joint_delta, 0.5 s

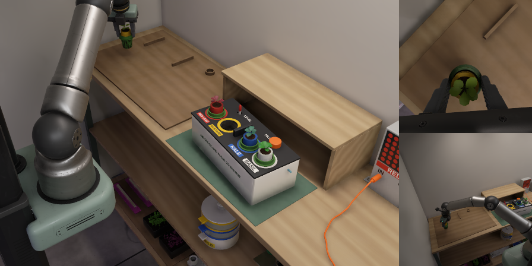R joints -40 52 17 59 -16 55 6, 528 545 107, 18 20 -96, 77 -64 1, 47. Torso joints 513. Base. Camera -201 -912 921, 46 62 -63, 80 -59 0

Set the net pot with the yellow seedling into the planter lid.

R601314524752536436455498 B500500500
